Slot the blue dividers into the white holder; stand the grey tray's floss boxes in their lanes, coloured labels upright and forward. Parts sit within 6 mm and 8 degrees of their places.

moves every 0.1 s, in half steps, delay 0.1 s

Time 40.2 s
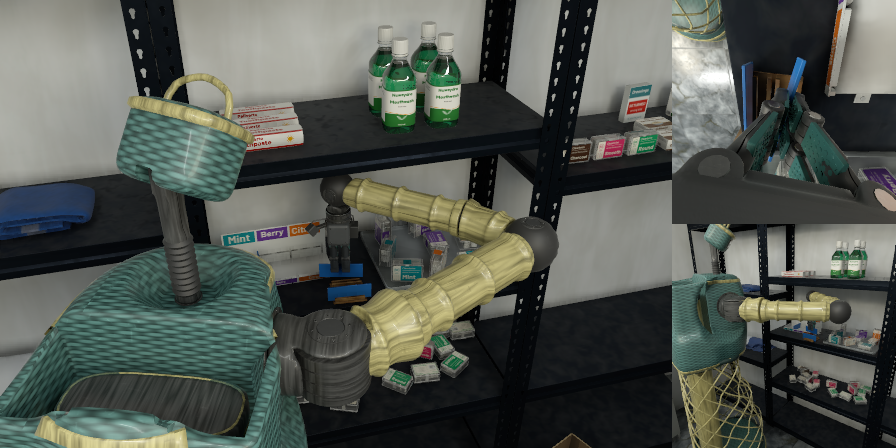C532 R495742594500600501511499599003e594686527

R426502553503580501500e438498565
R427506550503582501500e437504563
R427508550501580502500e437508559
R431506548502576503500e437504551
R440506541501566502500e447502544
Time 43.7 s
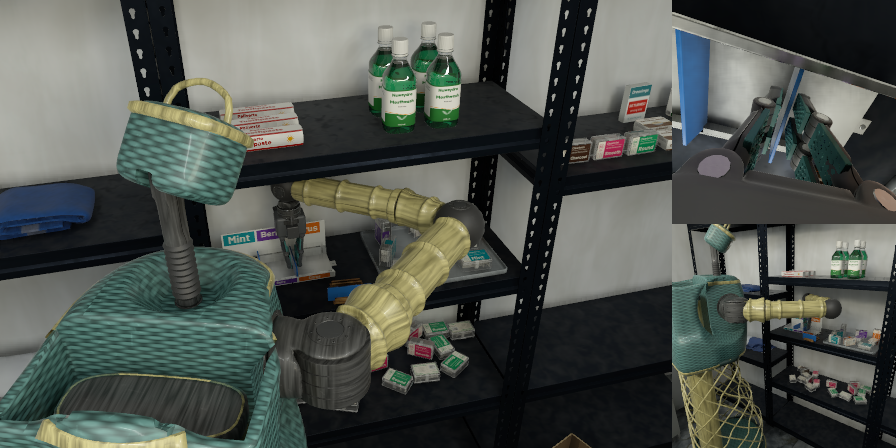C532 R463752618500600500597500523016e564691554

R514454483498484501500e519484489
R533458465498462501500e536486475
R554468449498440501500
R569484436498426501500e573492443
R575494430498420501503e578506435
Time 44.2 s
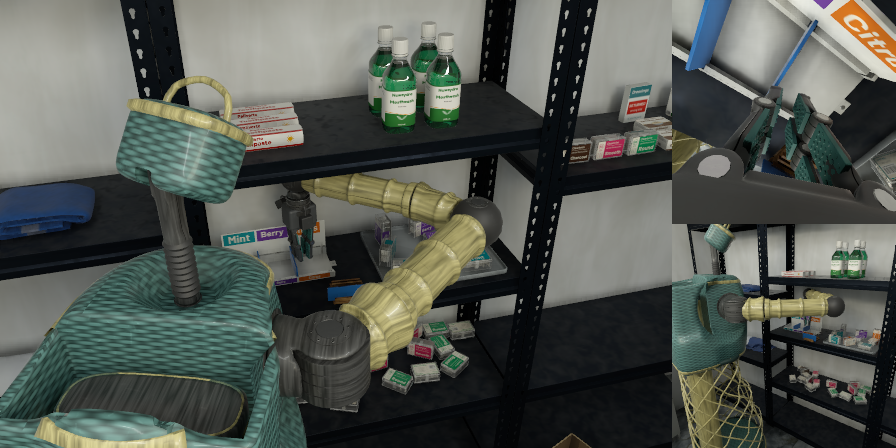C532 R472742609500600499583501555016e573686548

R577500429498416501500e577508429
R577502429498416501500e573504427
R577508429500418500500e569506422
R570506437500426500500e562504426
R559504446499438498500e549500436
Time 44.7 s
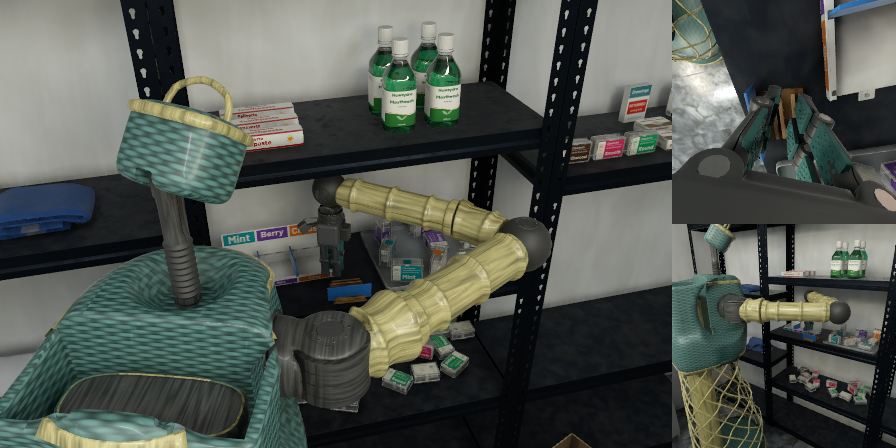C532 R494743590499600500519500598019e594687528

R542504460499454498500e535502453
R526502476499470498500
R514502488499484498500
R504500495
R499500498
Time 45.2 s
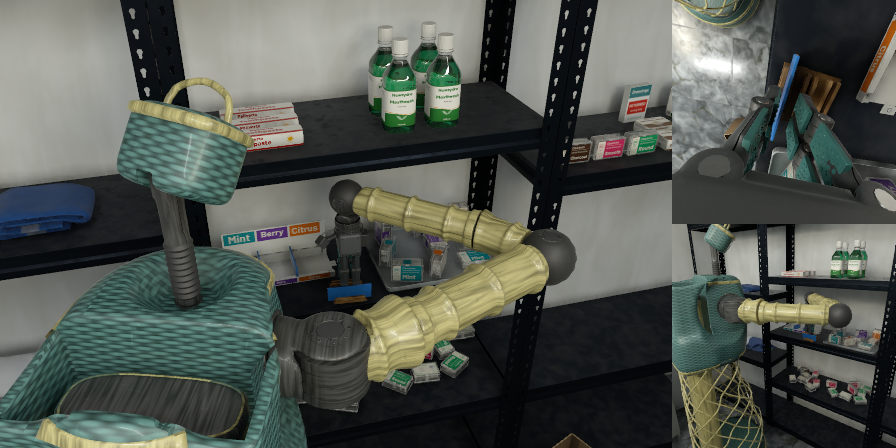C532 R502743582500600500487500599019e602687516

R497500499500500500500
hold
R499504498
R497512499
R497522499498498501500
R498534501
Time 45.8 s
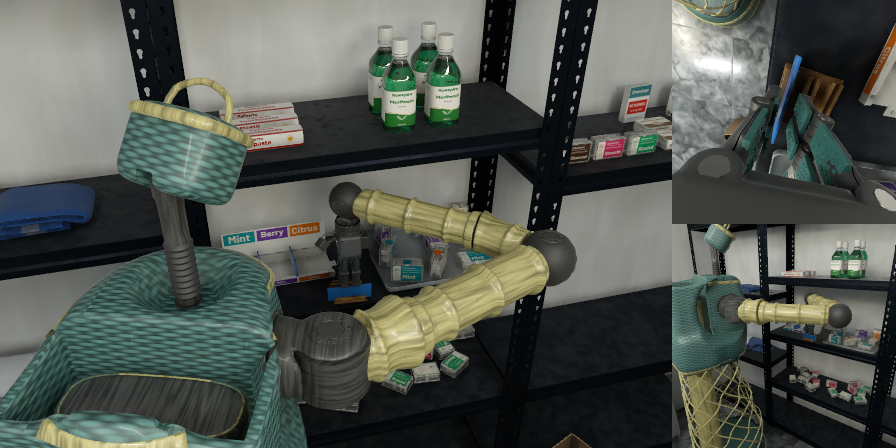C532 R502745581500600500487500599019e602688516

R498536501
R499528498
R499514498
R497506499501500502500e503510496
Re503512496
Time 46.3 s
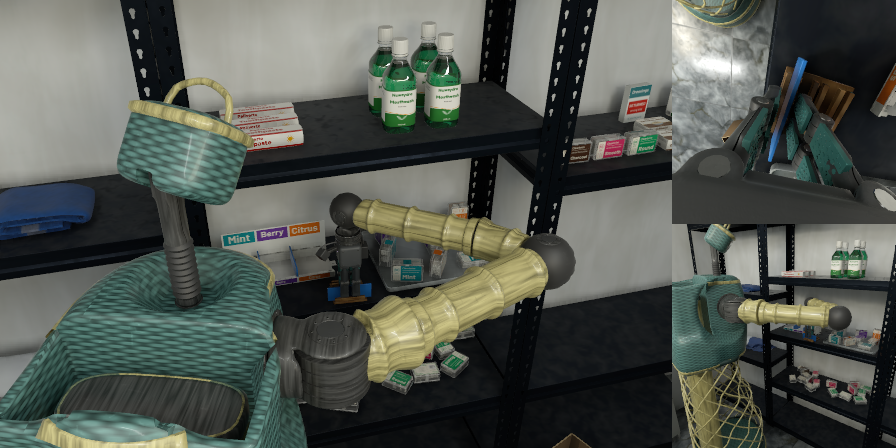C532 R502752581500600500486500599019e602690516

R500500500
hold
R500500500500500500481
hold
hold
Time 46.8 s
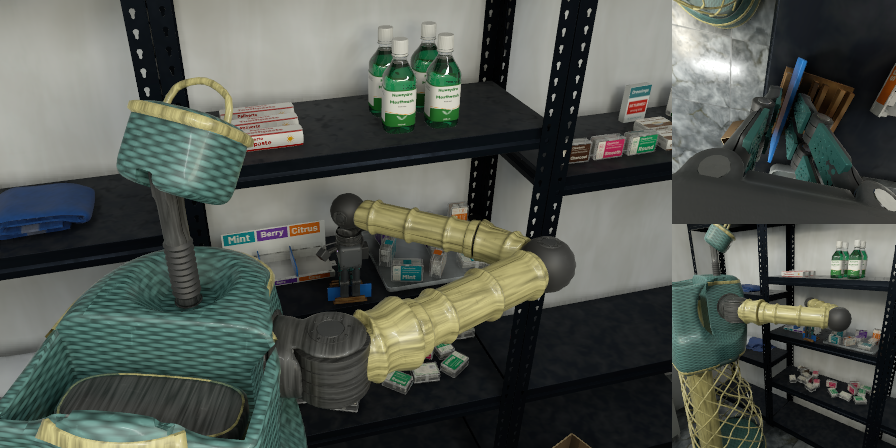C532 R502753581499600500486500599009e603692515

R497498499
hold
hold
hold
R500490500
R498478501
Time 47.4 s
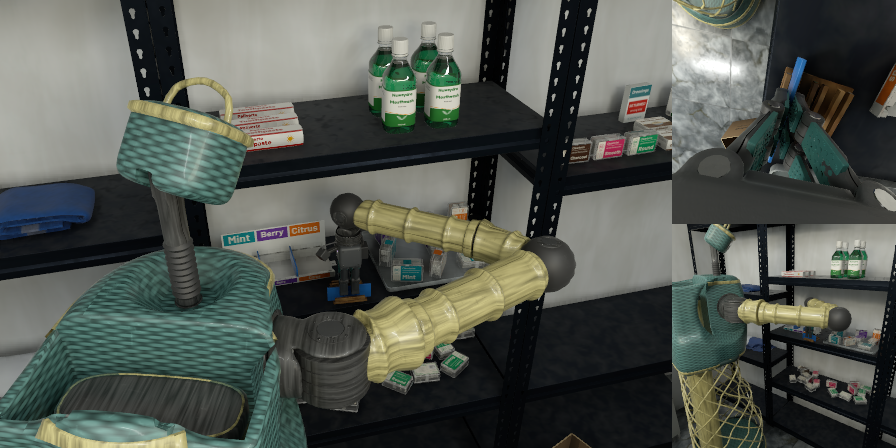C532 R502752581499600500486500599003e603691515

R497466504500504500500
R494460510499512498500
R487464530501532497500e483488528
R479474553502554499500e472496541
R472486569502570499500e464498550
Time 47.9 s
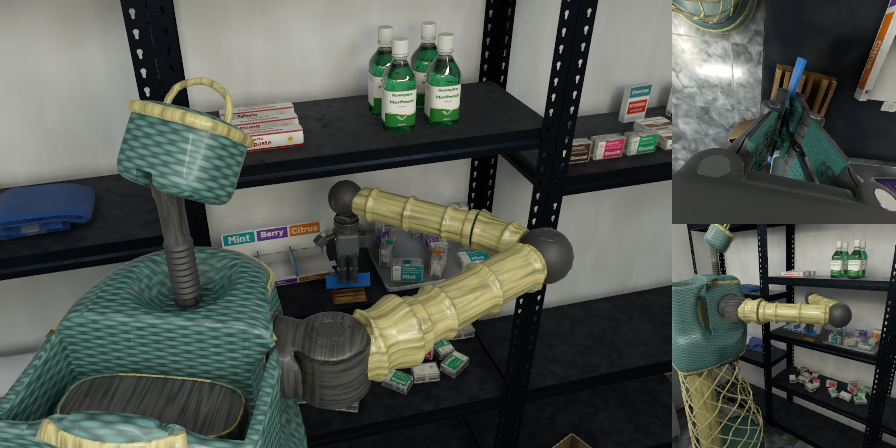C532 R501744585500600500499500600003e601687518

R469496575502578499500e456496557
R465502577502582499500e455498555
R468504578503582501500e454502553
R470508577503580501500e455506551
R470508574503578501500e454504549
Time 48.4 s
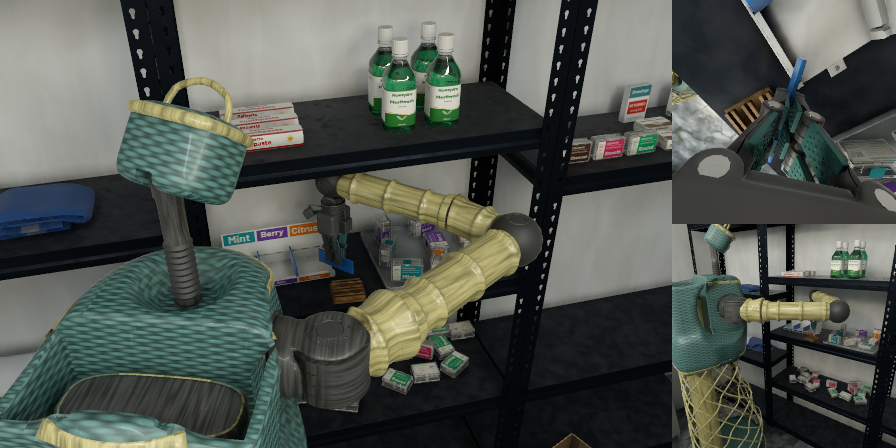C532 R493743605500600500566500575003e589687533

R474508563502566499500e459502541
R477504549502552499500e468500532
R484502532501536502500
R492502518501520502500
R498500508500510500500
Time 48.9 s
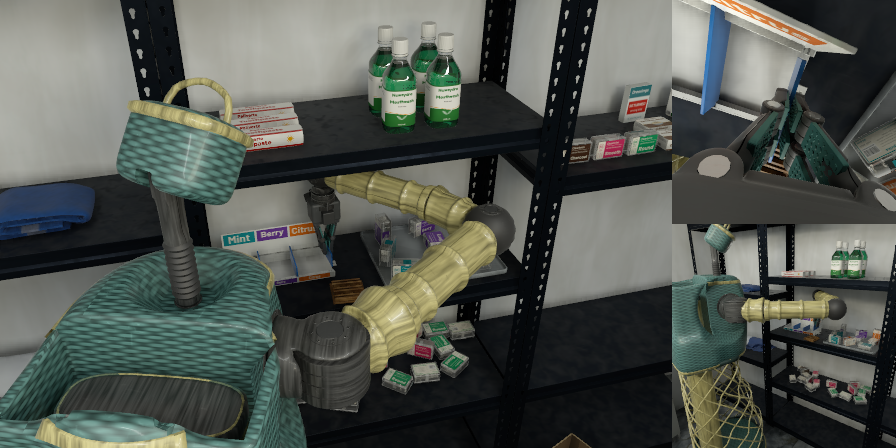C532 R486744621500600500596500528003e578688544

hold
hold
hold
R500504504503500501500
R499508507
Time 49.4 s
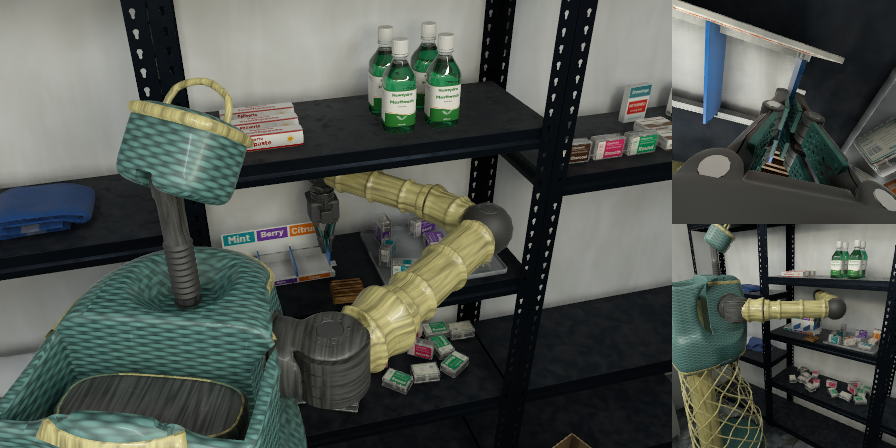C532 R486744622500600500597500523003e577687544

R500512504
R501514502
R500518500
R500522500e498518501
R500524500
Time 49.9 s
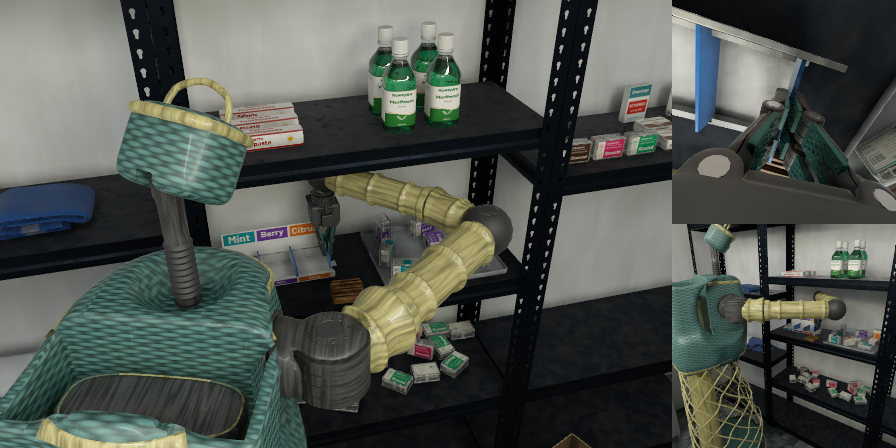C532 R486748623499600501597500523003e578689544

R500528500
R498528501
R498524501
R500514500
R500514500
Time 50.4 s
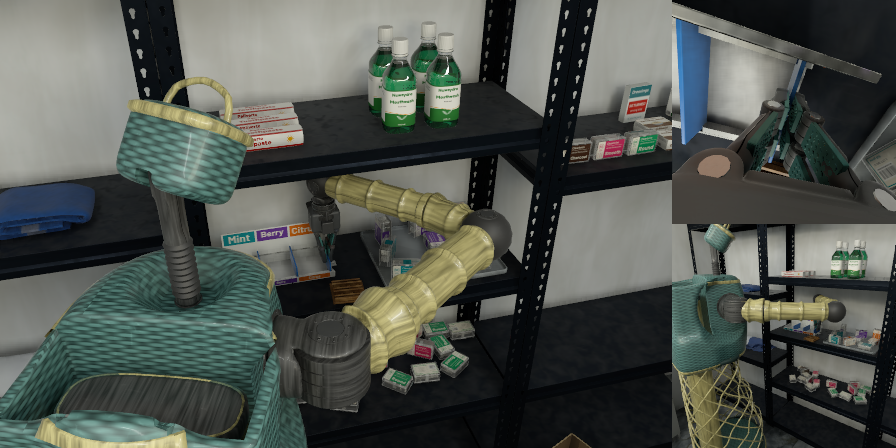C532 R486753623499600501597500523003e577691544

hold
hold
R500514500498500501510
hold
hold
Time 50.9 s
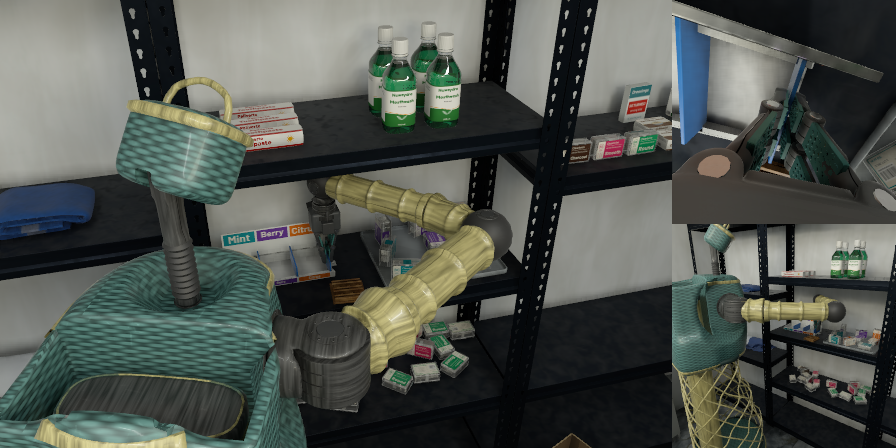C532 R486754623499600501597501523013e578692544

R498498501
R497490499
R497482499
R500472500e502490499
R503462501e502488499
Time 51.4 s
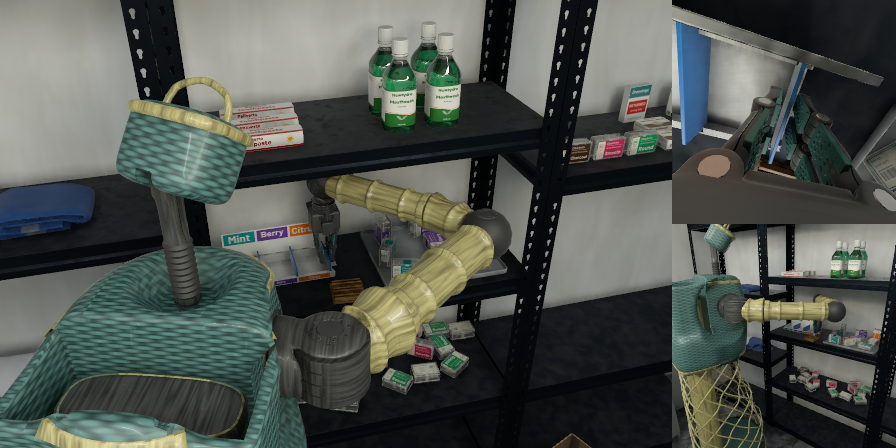C532 R486753623499600501597501523016e577691544

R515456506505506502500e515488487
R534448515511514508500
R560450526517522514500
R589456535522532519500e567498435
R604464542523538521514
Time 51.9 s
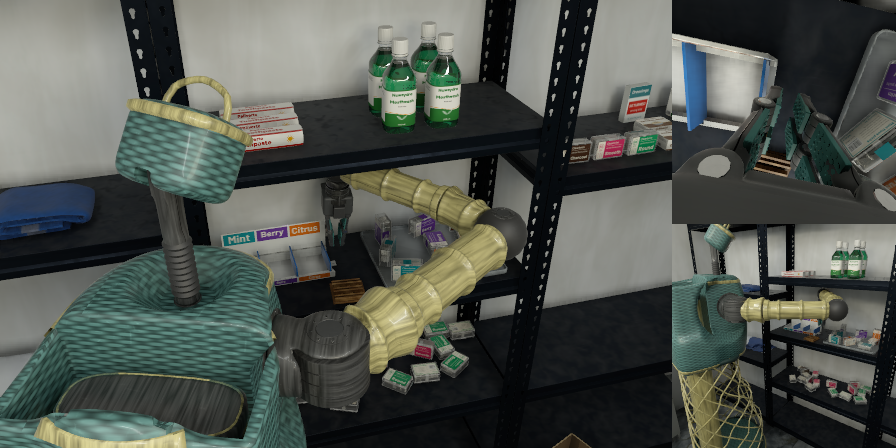C532 R497740628493599511599506510016e584687538

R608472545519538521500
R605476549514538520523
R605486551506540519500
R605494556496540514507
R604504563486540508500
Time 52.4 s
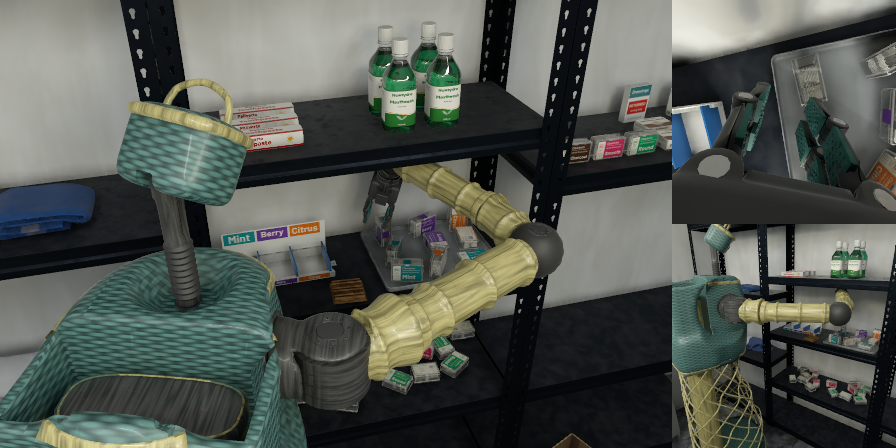C532 R527733641482594528593526475045e598687522

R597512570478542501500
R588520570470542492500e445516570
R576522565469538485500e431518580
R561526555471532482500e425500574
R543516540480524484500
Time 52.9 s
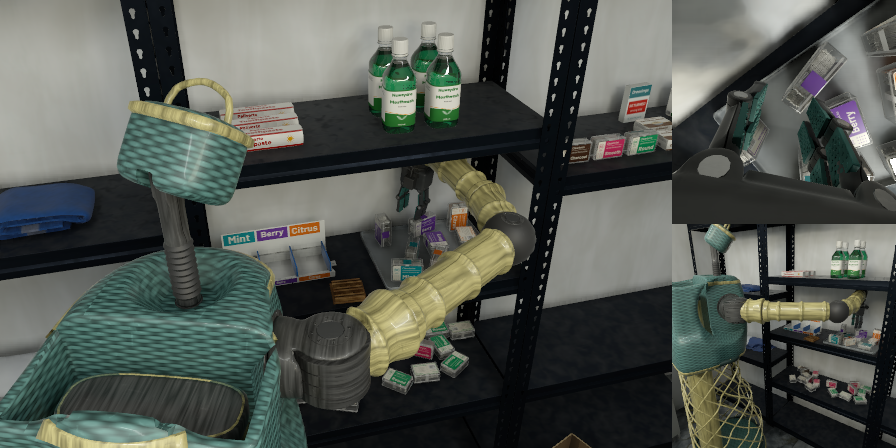C532 R553738659492599509577512437048e587688535

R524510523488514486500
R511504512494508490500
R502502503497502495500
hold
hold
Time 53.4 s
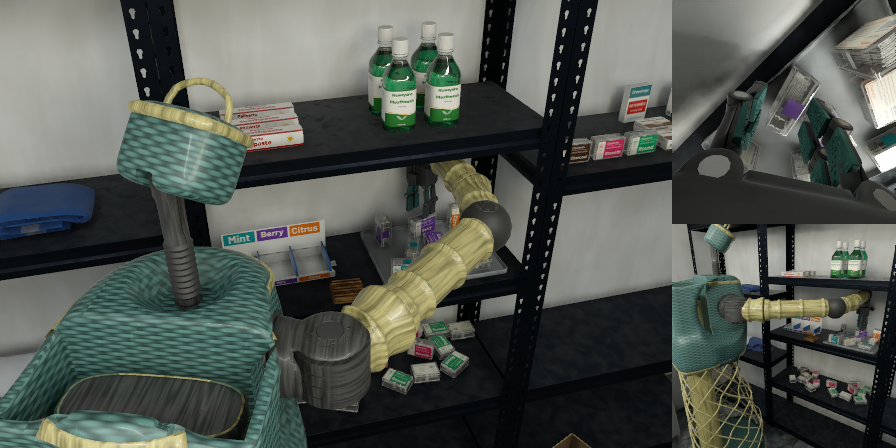C532 R558741664500600500571500429048e577686545

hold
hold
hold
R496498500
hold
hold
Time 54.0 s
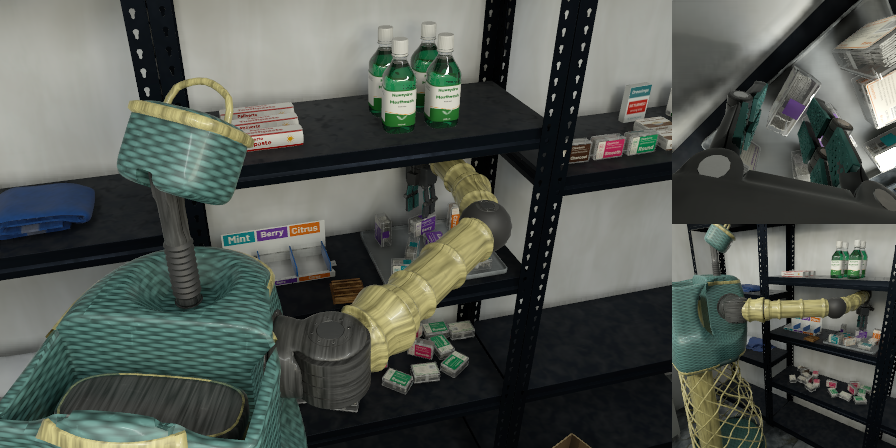C532 R558741664501600500571500430048e577686545

hold
R501500497500506500500
R503502496500512500500
R506504494500518500500
R508506493500524500500
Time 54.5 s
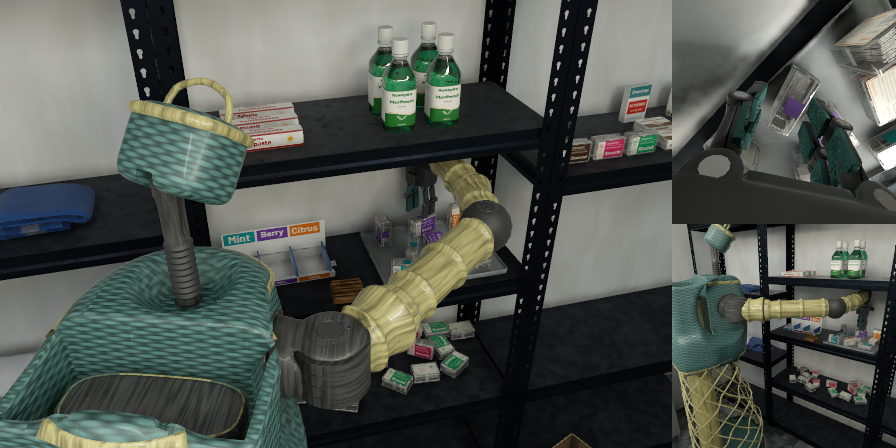C532 R558741663501600500568500427048e577686545

R508514493500522500500
R504522495500516500500e507516496
R501522497
R499518498
hold
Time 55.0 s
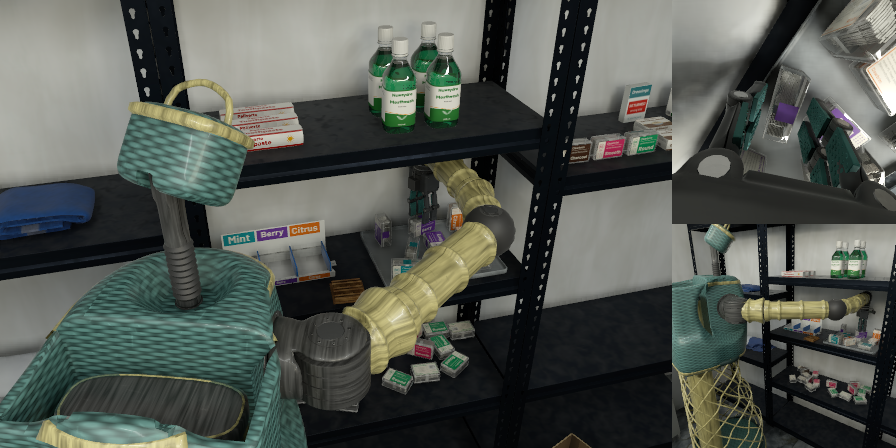C532 R560746662500600500555500416048e578689543

R497500499
R498498501500500500480
hold
hold
hold
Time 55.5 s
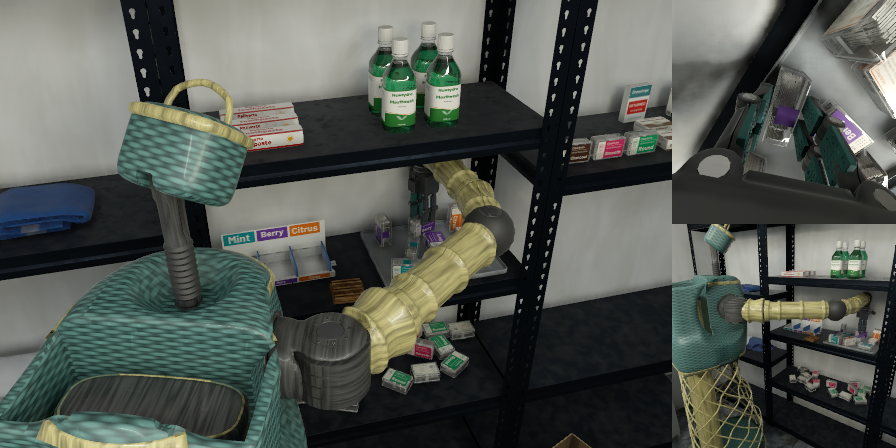C532 R560747662500600500555500417031e578689544

hold
hold
R497488499
R496476500503500501500
R487464501513504507500
R473458501523508512500e539500464
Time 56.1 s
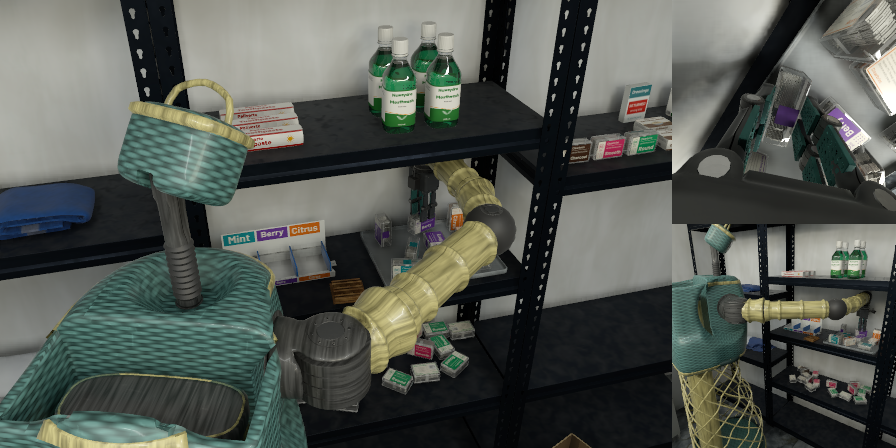C532 R559743662500600502555502416032e579688543

R461452499534512520500e557508447
R446452498542516527500
R433448492546516529500
R422444484546516529500
R410452466542512525500
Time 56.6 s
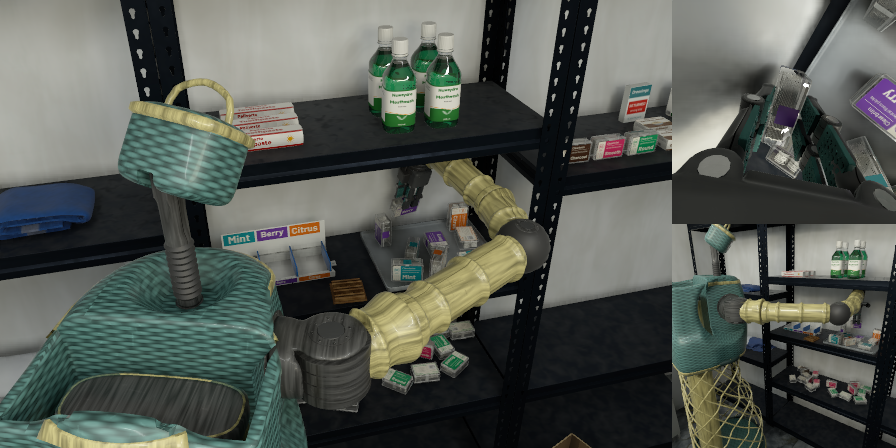C532 R545730662483591539539542418032e593689529

R403462449536506519500
R403478433525500511500
R405490420515496506500
R408500414507496501500
R410508413500496496500
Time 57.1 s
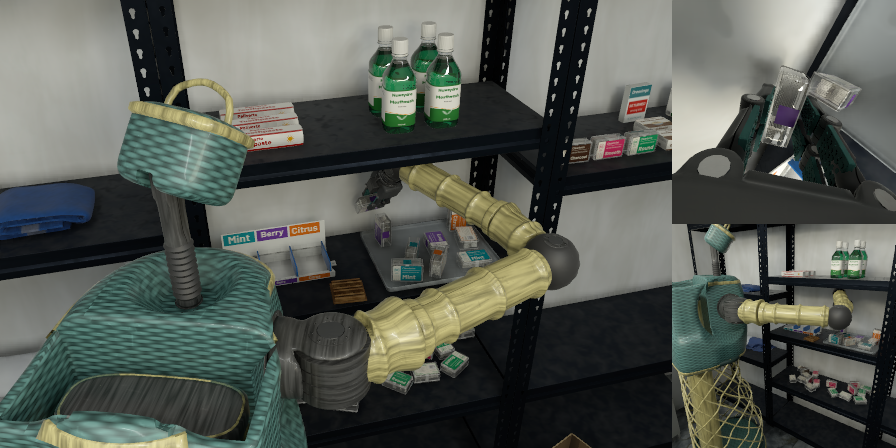C532 R520723645475576561530566431032e604689514

R409514416493498495500
R404518423488500495500
R396522434485502494500
R391518444485506494500
R384516457485510494500
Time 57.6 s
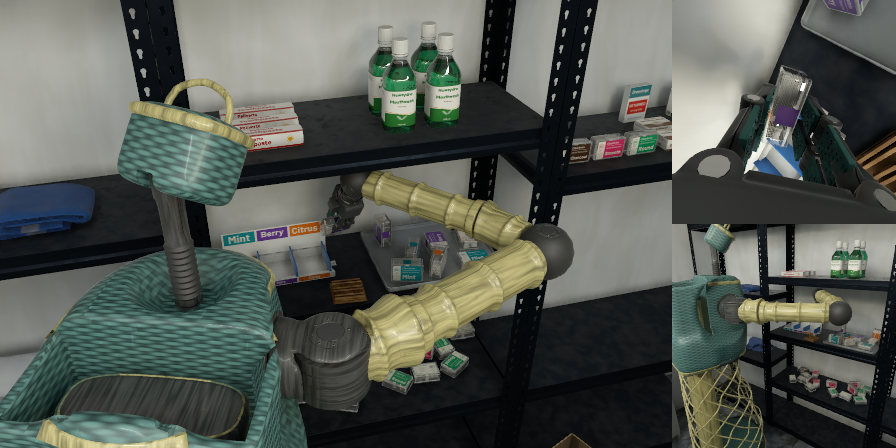C532 R494727625479581555533559426032e601685518

R383514467484512495500
R383514476481512495500
R386514481482514496500
R402514484485512497500
R422514489487510498500
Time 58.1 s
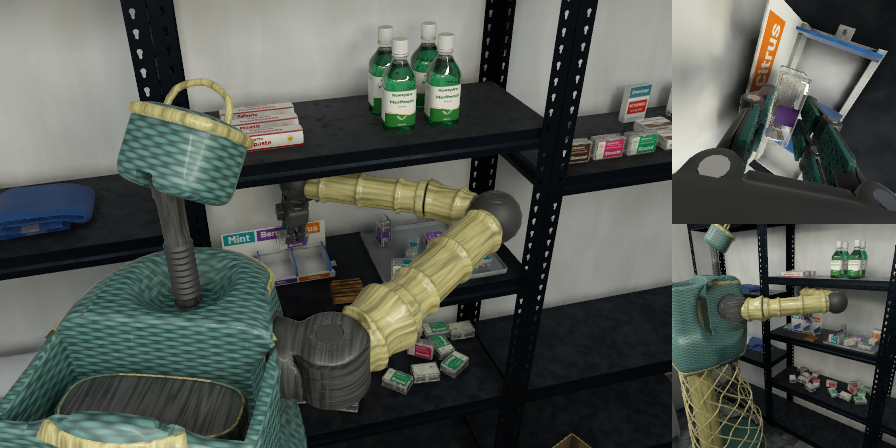C532 R462732617488590543525544414032e580678541

R448510493490508499500
R470506496493504499500
R486502496
hold
R500500500
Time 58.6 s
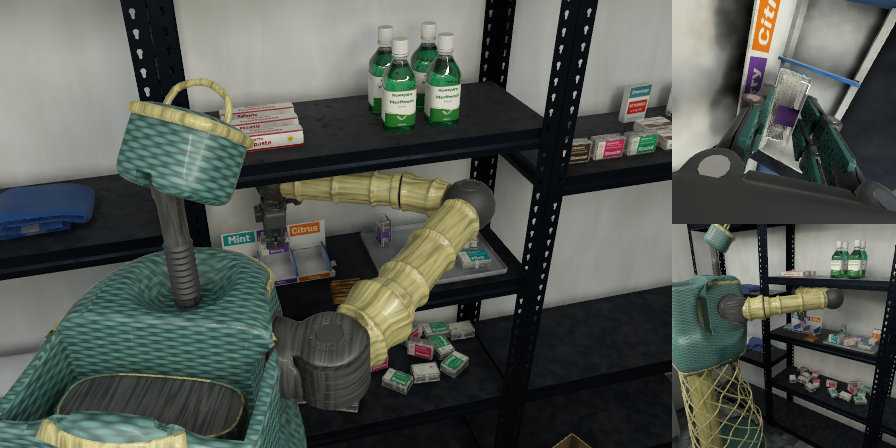C532 R451734616491593537521538410032e568676551

hold
hold
hold
R502498499
R503500501
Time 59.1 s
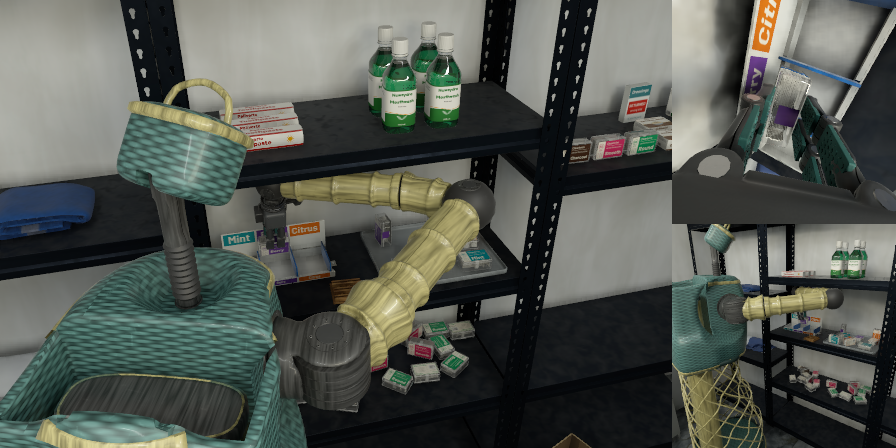C532 R452734616491593537521538410032e568676551

hold
hold
hold
R497500499497500499500
R498504501
R497510504495500498500
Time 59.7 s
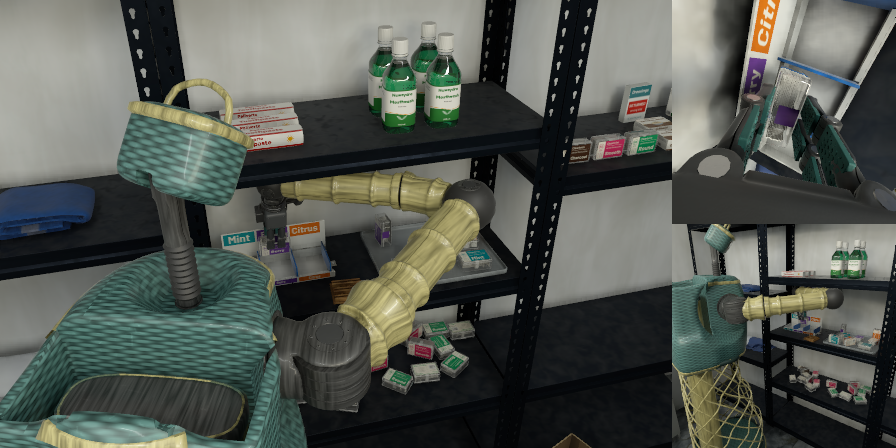C532 R452734616491593536521537410032e568676551

R497516504492500498500
R497522504492500498500
R498526505492500498500
R498526505495500498500e489518509
R498526505495500498500
